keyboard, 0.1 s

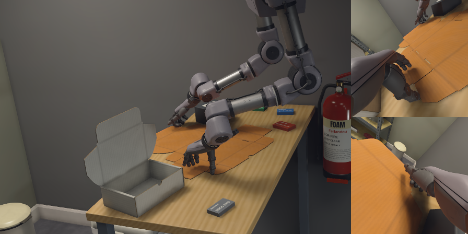R -39 812 2110, 7 100 -5, -84 9 54, 0, tips 65 96 80, 24 80 105, 5 84 111, -14 79 106, -33 69 92. L 16 795 1672, -3 99 15, 63 14 -76, 74, tips 13 -2 124, 25 -91 125, 5 -92 125, -15 -92 122, -37 -91 108. Base. Camera 1665, -4 34 94, 99 11 0

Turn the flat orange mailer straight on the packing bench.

R> a6 s4 q1 L> d6 s3 q2 x1 thumb 2 -1 0
